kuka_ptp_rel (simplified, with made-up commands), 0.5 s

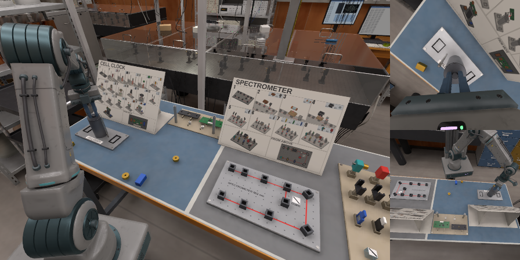R joints -16 28 18 91 -10 62 -1, 526 258 130, 0 0 -100, 61 -80 0, 15. Torso joints 494. Base. Camera -78 -333 595, 77 16 -62, 19 -98 -1

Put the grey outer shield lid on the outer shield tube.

PTP_REL {A1 0.34, A2 0.16, A3 0.17, A4 0.04, A5 0.42, A6 -0.13, A7 -0.38}
GRIP(30.2)
